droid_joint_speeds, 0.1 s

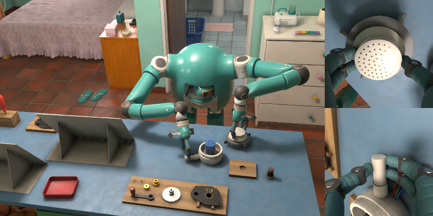R joints 87 45 -52 114 42 -86 -120, 577 -35 28, 57 19 -80, -76 -24 -61, 15, tips 0 -16 144, 12 16 145, -12 17 145. L joints 117 81 -80 126 -79 84 37, 422 204 69, -1 0 -100, 83 -56 -1, 61, tips 0 39 145, 12 -39 147, -12 -38 146. Torso joints 361. Base. Camera 1775 84 1155, -81 -15 -57, -14 99 -6

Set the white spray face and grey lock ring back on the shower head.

[-0.01, -0.01, -0.01, -0.01, -0.01, 0.01, 0.00, 1.00, 0.000, 0.000, 0.000, 0.000, 0.000, 0.000, 0.000, 0.000, 0.000, 0.48, -0.03, 0.22, -0.30, 0.54, 0.48, 0.08, 0.64, 0.000, 0.000, 0.000, 0.000, 0.000, 0.000, 0.000, 0.000, 0.000, 0.007, 0.000, 0.000, 0.00]
